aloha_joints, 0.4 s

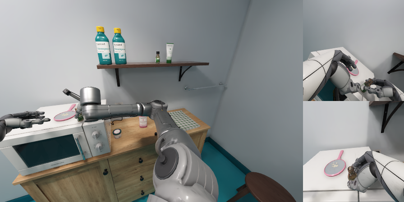R joints 47 72 -34 124 38 -89 127, 685 -365 1118, 57 32 -76, 50 -87 0, 26, tips 15 29 134, 25 70 135, 7 72 136, -11 45 64. L joints 71 19 -38 76 -118 40 -101, 695 -227 1173, -8 -95 -31, -100 9 0, 48, tips 13 -19 134, 26 -83 136, 6 -83 135, -11 -44 72. Torso joints 692. Camera 96 -86 1425, 39 -83 -41, -91 -43 0
[1.237, 0.326, -0.661, 1.320, -2.058, 0.695, -1.771, 0.46, 0.013, -0.019, 0.134, 0.026, -0.083, 0.136, 0.006, -0.083, 0.135, -0.011, -0.044, 0.072, 0.815, 1.251, -0.591, 2.170, 0.657, -1.549, 2.220, 0.25, 0.015, 0.029, 0.134, 0.025, 0.070, 0.135, 0.007, 0.072, 0.136, -0.011, 0.045, 0.064, 0.692]

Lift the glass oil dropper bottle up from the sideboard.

[1.237, 0.325, -0.661, 1.317, -2.055, 0.694, -1.774, 0.46, 0.013, -0.019, 0.134, 0.026, -0.083, 0.136, 0.006, -0.083, 0.135, -0.011, -0.044, 0.072, 0.793, 1.250, -0.590, 2.169, 0.640, -1.526, 2.223, 0.11, 0.014, 0.034, 0.133, 0.026, 0.069, 0.135, 0.007, 0.067, 0.134, -0.011, 0.046, 0.064, 0.692]
